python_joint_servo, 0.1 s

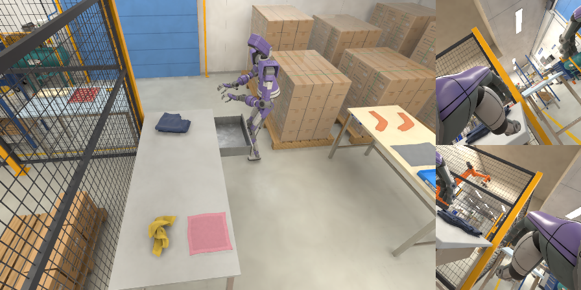R joints -3 36 -19 100 36 15 -7, 437 -186 902, 74 28 -61, 57 22 79, 50, tips 15 14 124, 21 79 125, 4 80 125, -13 80 122. L joints 12 22 -55 101 -82 -46 98, 418 3 901, 78 -13 -62, -61 10 -79, 49, tips 14 -15 124, 21 -79 125, 4 -79 126, -13 -79 122. Torso joints 524. Base. Camera 766 2225 2262, -9 -73 -68, -99 12 1
right.servo_j([-0.047, 0.626, -0.339, 1.752, 0.629, 0.256, -0.130])
right.gripper.move(0.050)
right.move_thumb(0.015, 0.014, 0.124)
right.move_index(0.021, 0.079, 0.125)
right.move_middle(0.004, 0.080, 0.125)
right.move_ring(-0.013, 0.080, 0.122)
left.servo_j([0.210, 0.375, -0.961, 1.761, -1.423, -0.802, 1.705])
left.gripper.move(0.049)
left.move_thumb(0.014, -0.015, 0.124)
left.move_index(0.021, -0.079, 0.125)
left.move_middle(0.004, -0.079, 0.126)
left.move_ring(-0.013, -0.079, 0.122)
torso.move(0.524)
base.move(0.000, 0.000, 0.000)

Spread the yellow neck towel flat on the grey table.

right.servo_j([-0.047, 0.625, -0.339, 1.753, 0.629, 0.254, -0.132])
right.move_thumb(0.015, 0.015, 0.124)
right.move_middle(0.004, 0.079, 0.125)
left.servo_j([0.210, 0.377, -0.960, 1.762, -1.423, -0.801, 1.706])
left.move_thumb(0.015, -0.015, 0.124)
base.move(0.000, 0.019, 0.000)
